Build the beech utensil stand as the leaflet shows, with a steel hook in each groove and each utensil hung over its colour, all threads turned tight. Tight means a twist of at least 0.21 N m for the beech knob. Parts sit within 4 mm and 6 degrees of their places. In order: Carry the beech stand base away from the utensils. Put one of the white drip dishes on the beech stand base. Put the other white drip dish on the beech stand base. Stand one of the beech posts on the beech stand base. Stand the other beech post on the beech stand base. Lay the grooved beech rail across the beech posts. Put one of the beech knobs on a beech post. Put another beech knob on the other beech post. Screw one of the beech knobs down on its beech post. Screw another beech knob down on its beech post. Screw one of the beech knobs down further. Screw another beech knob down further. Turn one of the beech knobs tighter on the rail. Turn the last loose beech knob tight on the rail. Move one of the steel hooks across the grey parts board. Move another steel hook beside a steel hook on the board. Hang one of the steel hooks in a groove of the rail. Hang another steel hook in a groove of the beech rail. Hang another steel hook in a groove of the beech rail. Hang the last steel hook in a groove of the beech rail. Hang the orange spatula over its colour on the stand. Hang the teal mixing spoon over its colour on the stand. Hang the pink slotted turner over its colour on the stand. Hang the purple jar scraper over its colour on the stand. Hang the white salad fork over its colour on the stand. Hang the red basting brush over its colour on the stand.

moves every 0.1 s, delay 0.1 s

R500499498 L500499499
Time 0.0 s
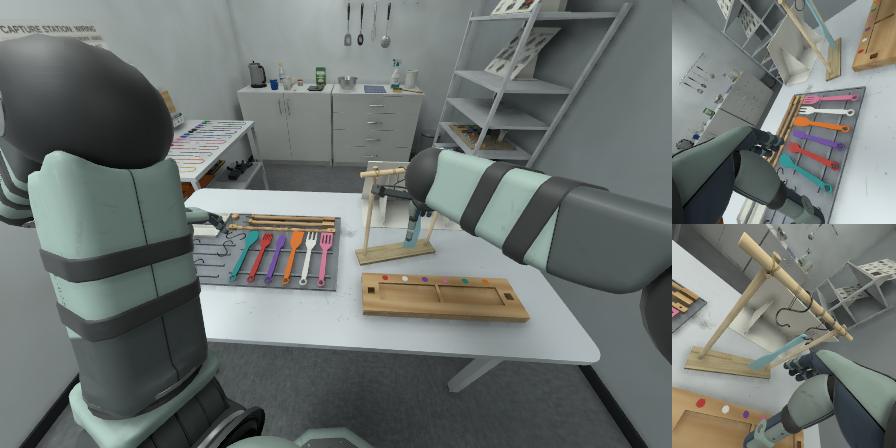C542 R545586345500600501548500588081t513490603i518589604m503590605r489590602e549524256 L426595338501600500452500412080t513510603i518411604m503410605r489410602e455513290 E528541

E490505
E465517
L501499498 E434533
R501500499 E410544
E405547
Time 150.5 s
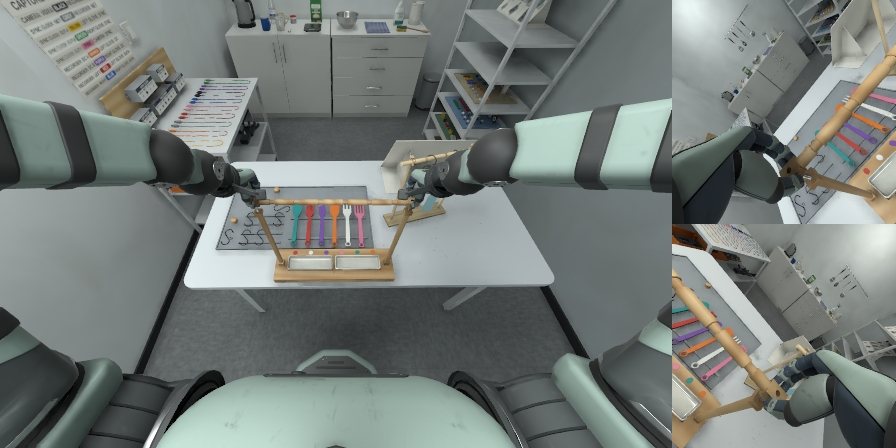C556 R546604339499600500501500600015t513526604i520553606m505553605r492536546e578513268 L449604338500600500499500400014t512475604i520448605m506448605r492464547e425509266 E500555

hold
L499500498
L499496498
L499495498
L500496498t501483494i499509497m499507497
Lt501481494i499510497m499508497
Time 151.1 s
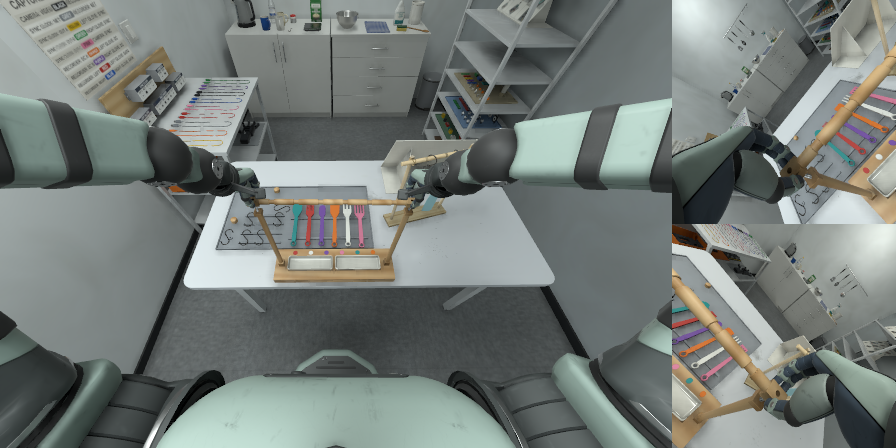C556 R546604338499600500501500600015t513526604i520553606m505553605r492536546e579513268 L449603337500600500499500400014t512475604i520448605m506448605r492464547e425508264 E500555

L500500498t501483494i499509497m499507497
L500501499t501486496i498508498m499506498
R500500499 L500502499
L500502499
L500503498
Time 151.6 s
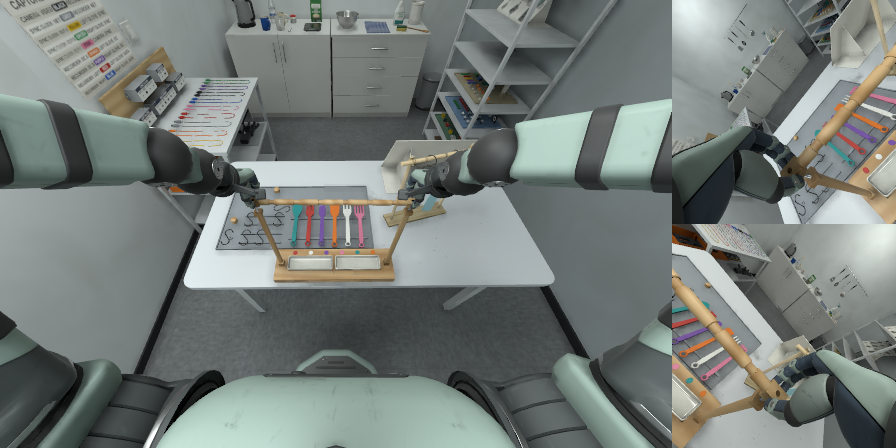C556 R546604338499600500501500600015t513526604i520553606m505553605r492536546e578513268 L450604337500600500499500400015t513476605i519448606m506448605r492464547e425509265 E500555

Rt502517494 L499503498
L499503499
L500502499
L500501499
hold
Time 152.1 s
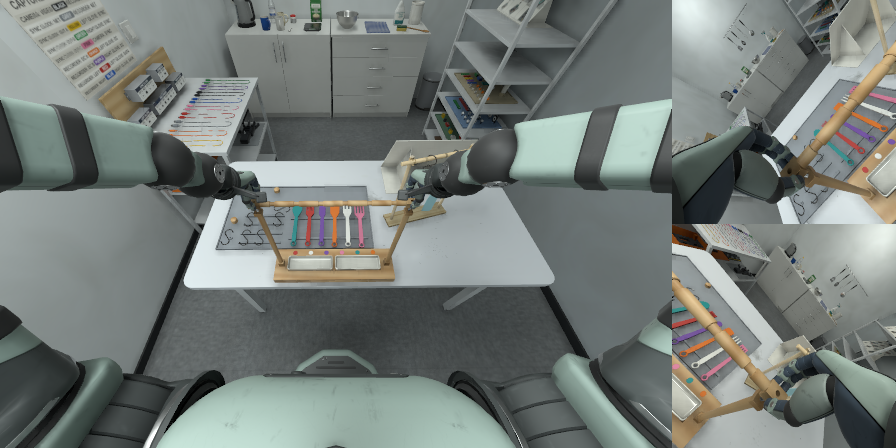C556 R546604338499600500501500600015t513526604i520553606m505553605r492536546e579513268 L450605337500600500499500400015t513476605i519448606m506448605r492464547e425509266 E500555

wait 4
R500500500
hold
hold
hold
R500502498 L500503499
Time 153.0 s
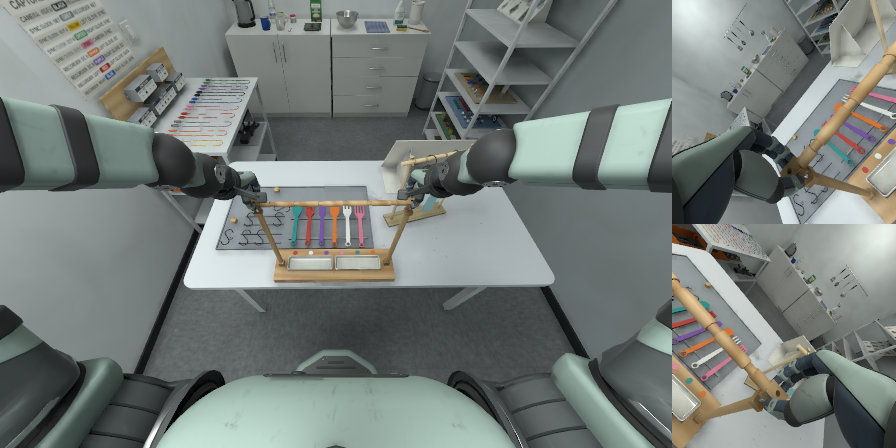C556 R546604339499600500501500600015t513526604i520553606m505553605r492536546e578513268 L450606337500600500499500400015t513476605i519448606m506448605r492464547e425509266 E500555

R500506498 L500506498
R500508499 L499508498
R500508499 L499508499
R501508499 L500508499
R501507499 L500507499
